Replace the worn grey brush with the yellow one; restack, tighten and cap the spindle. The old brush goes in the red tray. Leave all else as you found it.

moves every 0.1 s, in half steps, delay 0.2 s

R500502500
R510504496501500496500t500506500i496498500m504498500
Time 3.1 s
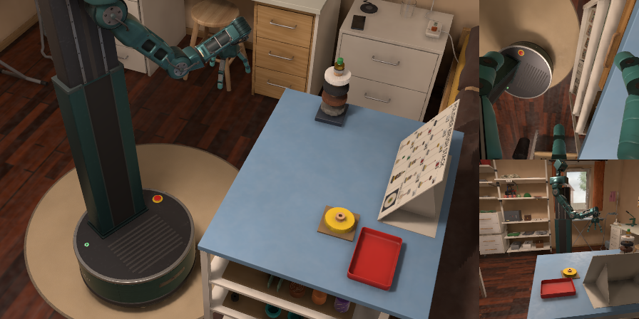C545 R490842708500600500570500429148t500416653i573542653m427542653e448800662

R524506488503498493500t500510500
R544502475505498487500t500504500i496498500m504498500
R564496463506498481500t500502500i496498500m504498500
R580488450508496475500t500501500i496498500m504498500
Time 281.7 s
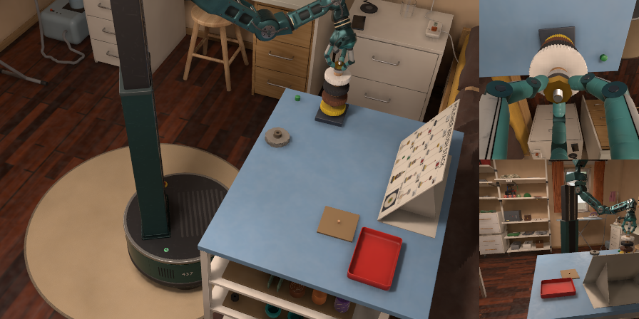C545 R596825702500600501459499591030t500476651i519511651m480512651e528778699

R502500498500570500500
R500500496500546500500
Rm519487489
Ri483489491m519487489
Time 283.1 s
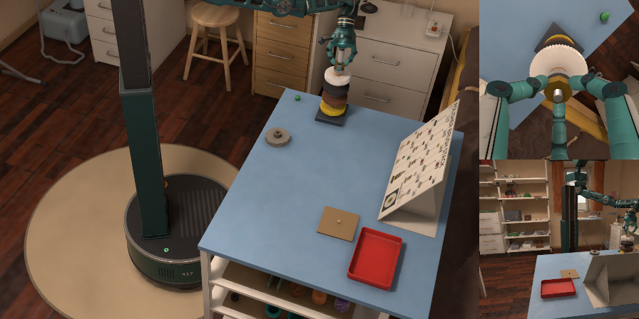C545 R597825702500600500518500598031t500475652i520511651m479512652e536762701

R500504498500432500500t500498500i501501499m499501499
R500504500500418500500t500496500i502501499m497502499
R500504500500402500500t500496500i505503500m495503500
R500504500500392500500t500496501i505503501
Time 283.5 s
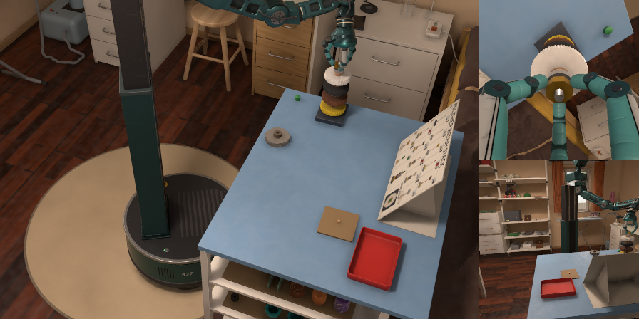C545 R597825701500600500479500598036t500473651i522513651m477513652e529777699

R500502500500390500500m497502501
R498502498500390500500t500498501
R498504498500390498500
R502502498500418498500
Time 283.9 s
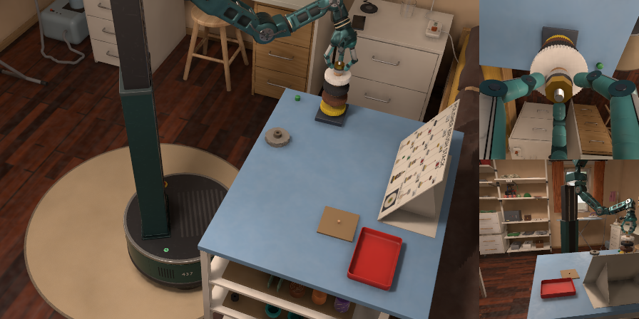C545 R597825702499600500415499553046t500469652i527516652m473516652e520789694

R502502500500462498500
hold
hold
R500502500
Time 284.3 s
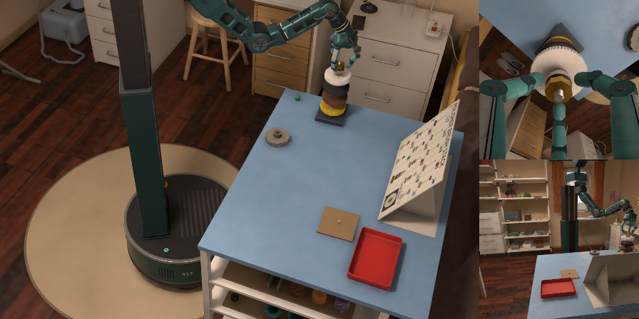C545 R597825701501600499400501508047t500468653i527516652m472516652e518792691

hold
Rt500503500i498499500m503498500
R500502500502502502500t500509500i493496500m508496500
Rt500512500i490494500m510494500
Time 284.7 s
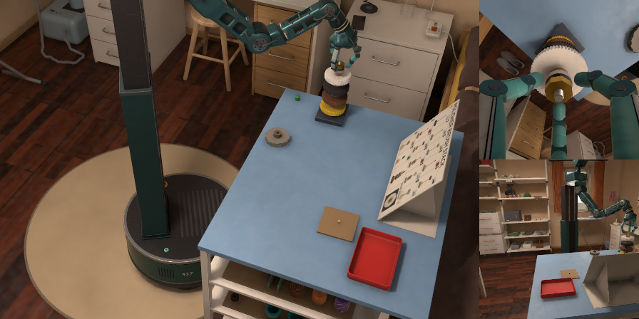C545 R597825701501600500400501507047t500468653i527516652m472516652e518792690

R500502500500502500500t500511500i490494500m509495500
R500502500498512500500t500502499i497498499m504498498
R498504500500552500500t500509495i489494494m513493493
R500506500500590500500t500516491i481489488m521488487
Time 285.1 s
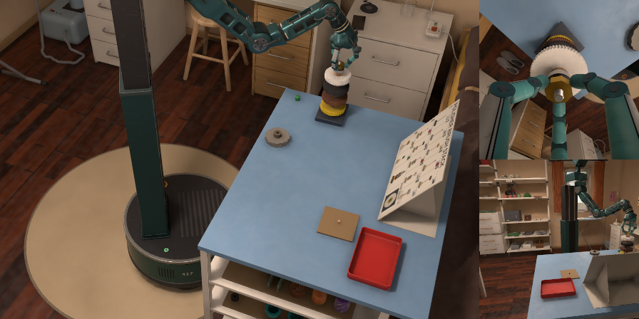C545 R597825701500600500400500510032t500476654i521512653m478513654e519792691

R500504500500606500500t500519490i480489488m522487487
R500502500500610500500t500518491m521488488
R502502500500610502500i482489490
R502500498498606502500t500517492
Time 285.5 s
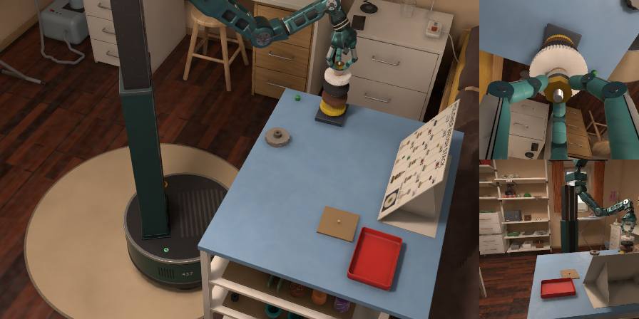C545 R596825702500600501427500569030t500476652i519511651m480512652e523785697

R500500498498592500500m520488489
R502500498498580500500
R502500498500568500500
R500500496500540500500
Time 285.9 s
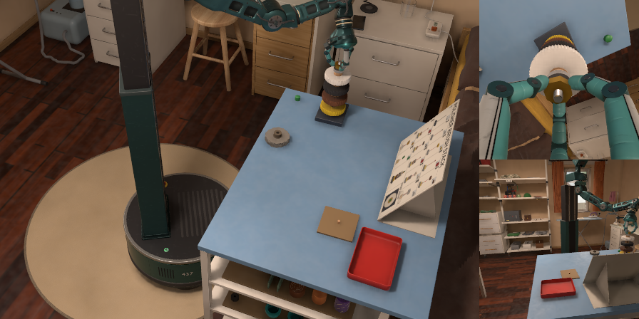C545 R597825702500600500493500600030t500476652i520511651m480512652e533769700

R500500496500514500500
Ri482489490m520487489
Ri482489490m520487489
R500500498500500500500i482489490m520487489
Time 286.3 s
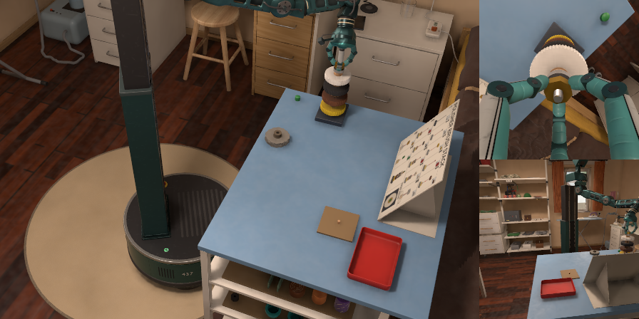C545 R597825702500600499518501598030t500476652i520511651m480512652e537761701

Ri482489490m520487489
Ri482489490m520487489
Ri482489490m519487489
Rt500515494i485490492m517488491
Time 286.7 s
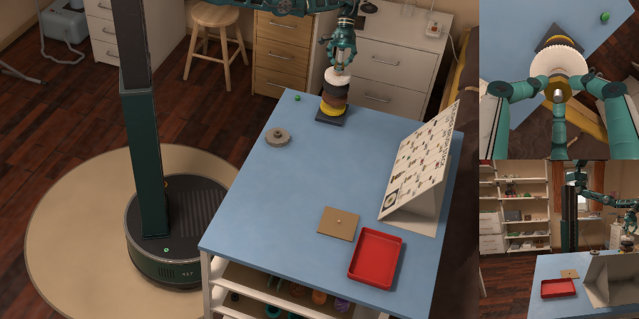C545 R597825702500600499519501598030t500476652i520511651m480512652e537761701

R500500498502498500500t500506498i493496497m507495497
R500500498502496500500t500499500i501500500m500500501
R500502498502474500500m499501500
R500502498502446500500t500498500i501501500m499501500
R500504498500432500500i501500499m498501499
R502504500500420500500t500496500i503502500m496502500
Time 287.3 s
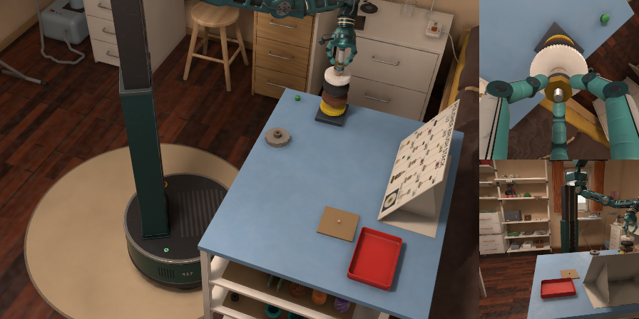C545 R597825702500600500505500600034t500475652i522513652m478513653e533769700

R502504502500404500500t500495500i505503500m494503499
R500504500500392500500t500495500i505503501m495503500
R498502498500390500500m497502500
R498502498500390498500
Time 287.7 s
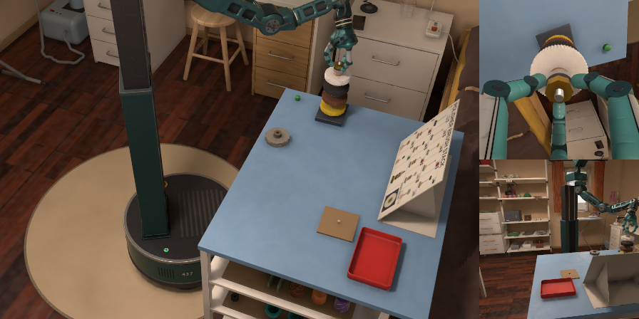C545 R597825702499600500443499582043t500470652i525515652m474515652e524784697

R500502498500390498500
R502502498500418498500
R502502500502462500500
R500504500
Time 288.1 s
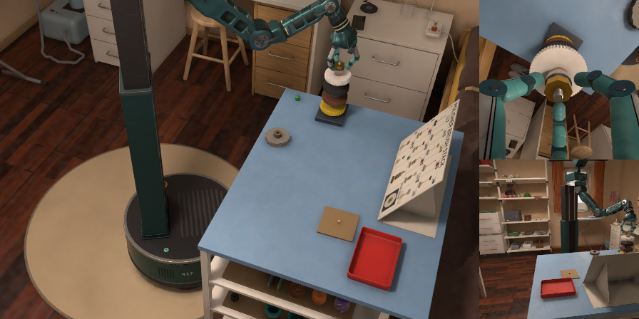C545 R597825701500600499401500516047t500468652i527516652m472516652e518792691

hold
hold
Rt500506500i495497500m505497500
R500502500500502500500t500511500i490494500m510494500
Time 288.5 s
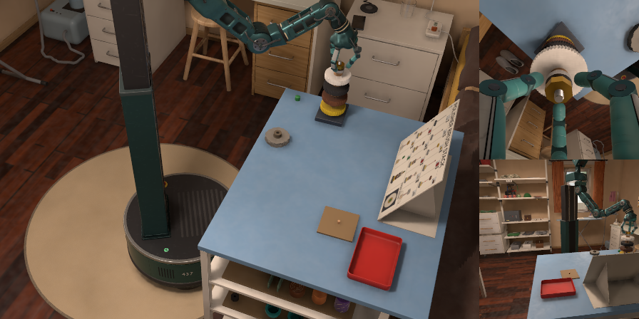C545 R597825702500600500400500507047t500468652i527516652m472516652e518792690

Rt500512500i490494500
R500502500500502500500t500502500i497498500m504498500
R500502500500530500500t500505497i493496496m506497497
R500504500500574500500t500512494i484491491m515492492
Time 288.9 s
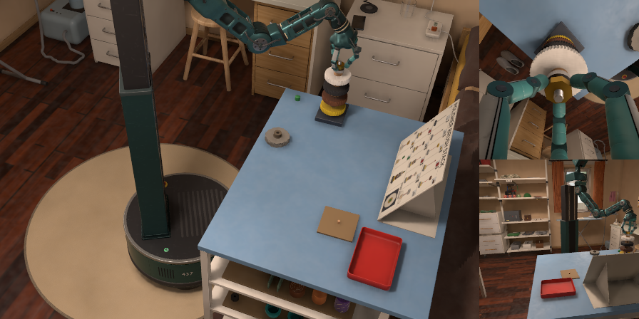C545 R597825701500600500400500508033t500476653i522512653m478513653e518792690

R500504502500602500500t500513494
R502502502498610500500t500513494m515491492
R502502500498610502500t500515493i484490491m517490491
R502500500500610500500t500516493i481489490m519489490
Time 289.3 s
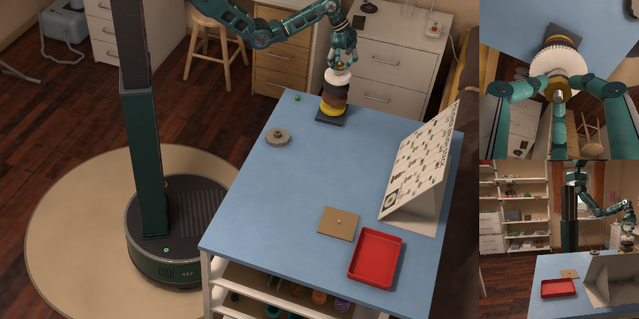C545 R596825702500600501421500561031t500476652i520511652m479512652e522786696

R502500500498600500500t500517492i481488489m520488489
R502500498498582502500
R502500498500572500500m519488489
R502500498500556500500
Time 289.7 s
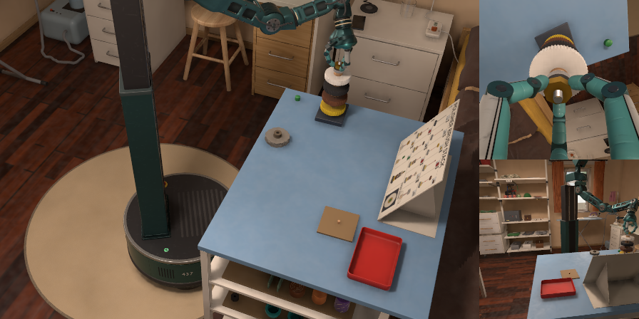C545 R596825702500600500485500599030t500476652i520511651m480512651e532771700

R502500498500530500500
hold
hold
Rt500515493i484490491m516490491
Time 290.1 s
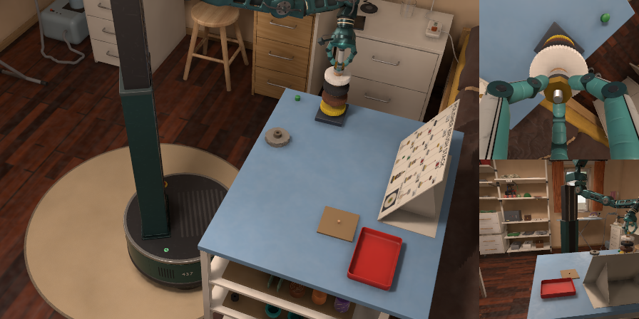C545 R596826702501600499518501598030t500476652i520511651m480512651e536762701

R502500496502494502500t500506498i493496497m507495497
R502500498502470502500t500499500i501500500m499500500
R502500498500442500500
R500500498500428498500t500498500i501501500m499501500
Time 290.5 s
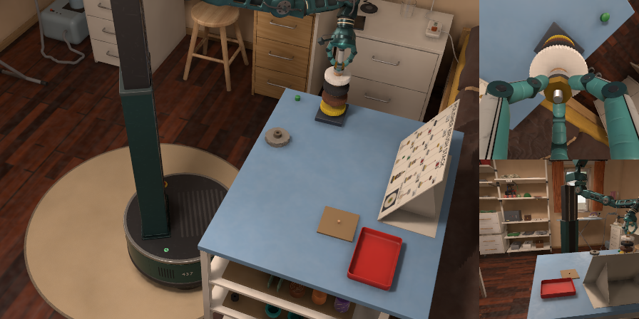C545 R597825702500600500513500599031t500476652i520512652m479512652e535765701

R498502498500412500500t500498500i501500500m498501500
R500504500500398500500t500496500i503502500m496502500
R500504500500392500500t500494500i505503500m494503500
R498504498500390500500t500496500
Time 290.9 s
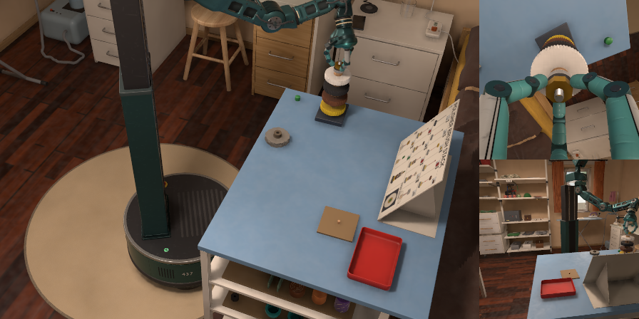C545 R597825702500600500456500590036t500473652i522513652m477513652e525782698

R498504498500390500500i503502500
R500504498500394500500t500499500
R502502498500432498500
R502502498502474498500
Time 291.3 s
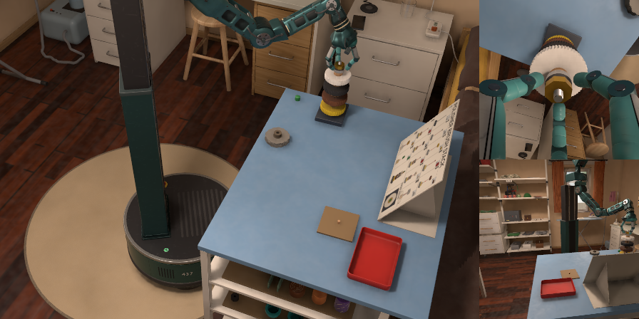C545 R596825702499600500407500538047t500468652i527515652m472516652e520790693

hold
hold
hold
hold
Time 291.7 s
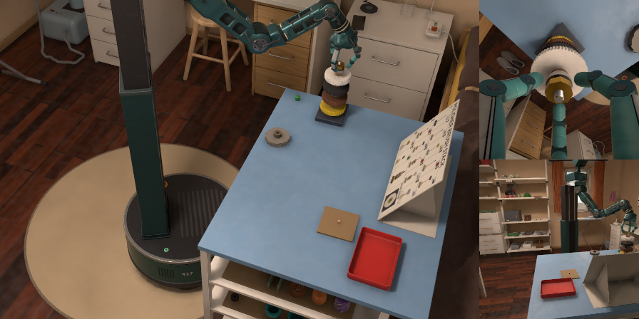C545 R597825701501600500400501507048t500468652i527516652m472516652e518792690

Rt500504500i496498500m503498500
R500502500500502502500t500510500i491495500m508495500
Rt500511500i490494500m509495500
R500502502500510500500t500510500i491495500m509495500
R500506502500548500500t500501500i499500500m501500500
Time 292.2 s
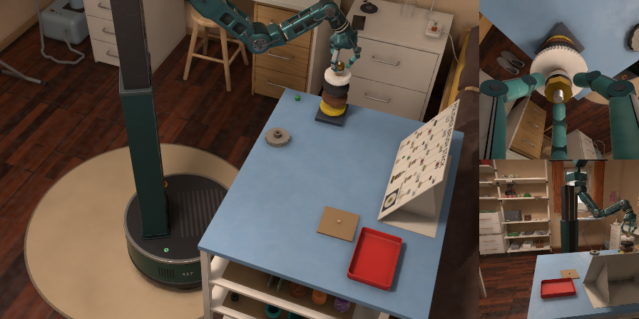C545 R597825701500600500400500508041t500471652i524514652m474515652e518792690

R498510500500588500500t500511495i486492493m513492494
R500512500498606500500t500521488i473485482m526485483
R502508502498610502500t500530483i466480474m535480475
R502506500500610502500i467481475
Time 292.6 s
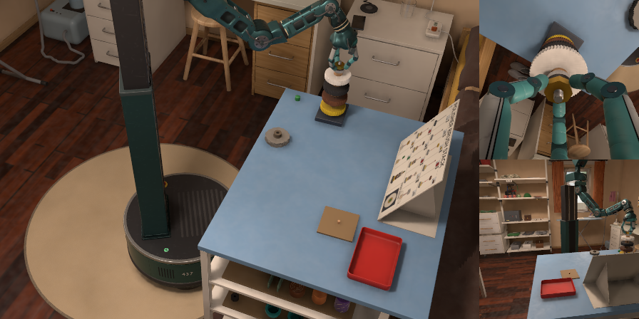C545 R596826701500600501414500550031t500476653i519511652m478513652e521788695

R502506500500608500500t500528484i468481476m532481477
R502504498498592500500m532481478
R502504498498576502500i468481477
R502504498500566502500
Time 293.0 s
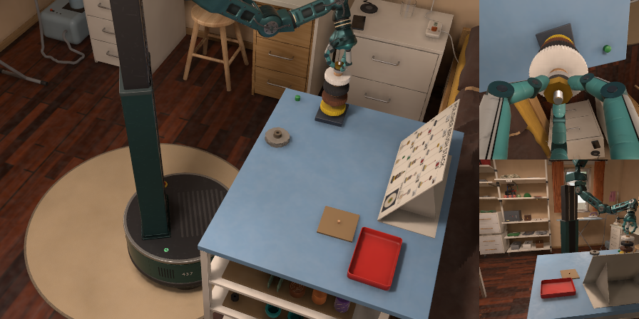C545 R596826702501600501476500597029t500477652i519511651m479512651e530774700

R502504498500548502500
R502504498500524502500
hold
hold
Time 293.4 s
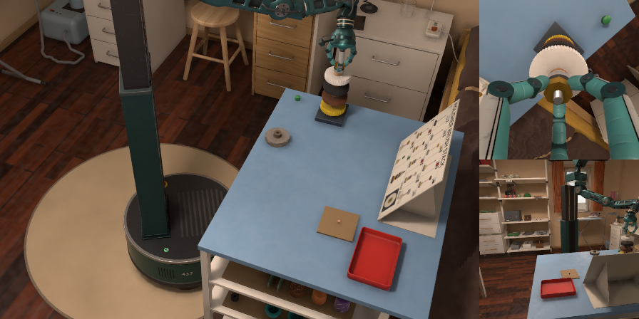C545 R596826702500600500517500599029t500477652i519511651m479512651e537760701

Rt500527485i469482478m531482479
R500500496t500513494i484490492m516490492
R502498496500498500500t500499500i499500500m501500500
Ri501500500m499500500
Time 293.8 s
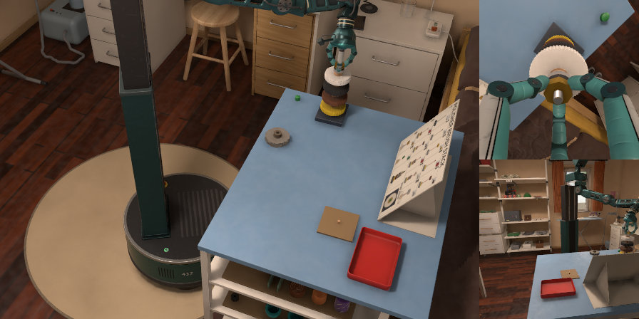C545 R596826702500600500518500598029t500477652i519511651m479512651e537760701

R502498496500494500500t500499500i501501500m499501500
R502500498502468500500t500499500m499501500
R500502498502442500500t500497500i501501499m498501500
R500504498500430500500t500494500i505503499m495503500
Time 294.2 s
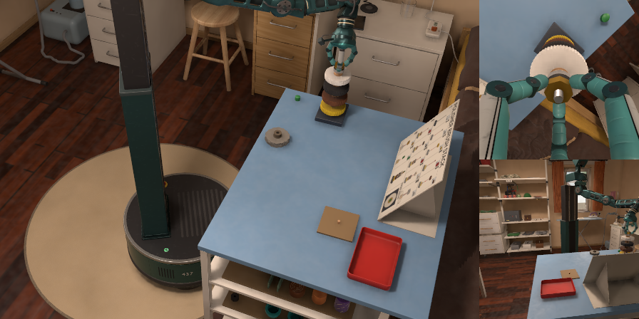C545 R597825702500600500513500599035t500475652i522513653m477513652e535765700

R500502500500414500500i506504499
R500502502500400500500t500496500i505503500
R498504500500392498500
R500504498500390498500m499500501
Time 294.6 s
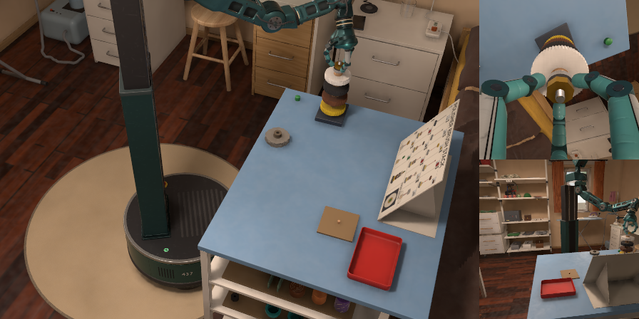C545 R597825701499600501464499593044t500470652i526515652m474515652e528778699

R500502498500390500500i500500501
R500502500500396500500
R500502498500432498500
R500502498500474498500
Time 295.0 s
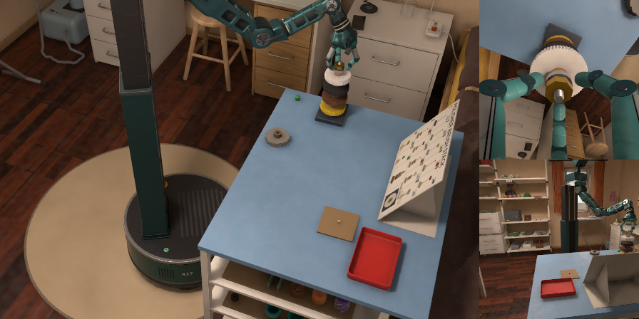C545 R597825701499600500404499528048t500468652i528516652m472516653e519791691

hold
hold
hold
Rt500501501i498499500m503499500
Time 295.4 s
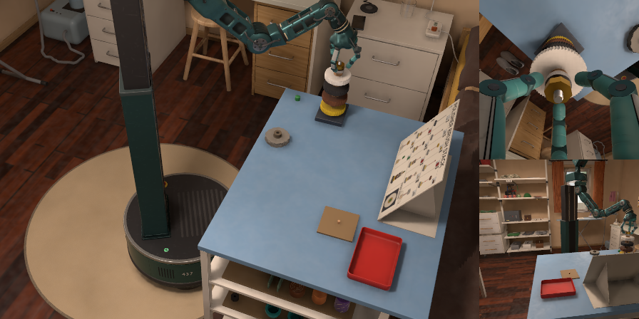C545 R597825701500600500400500507048t500468652i528516653m472516653e518792690

Rt500507501i493496500m507496500
R500504500500502500500t500511500i489494500m511494500
R500504502500510500500i492495500m508496500
R500506502500548500500t500507497i491495496m510494496
